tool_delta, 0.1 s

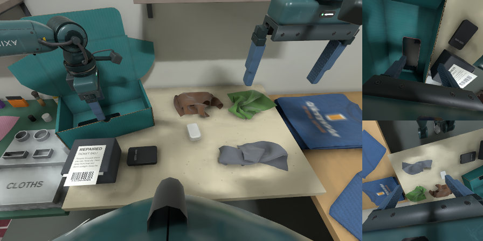R 180 180 268, 0 100 0, -100 0 -5, 110. L -244 364 388, -1 100 1, 31 1 -95, 82. Base. Head -3 48. Camera 496, 0 74 67, 100 0 0

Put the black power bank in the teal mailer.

R500500500 L527540500500500508500
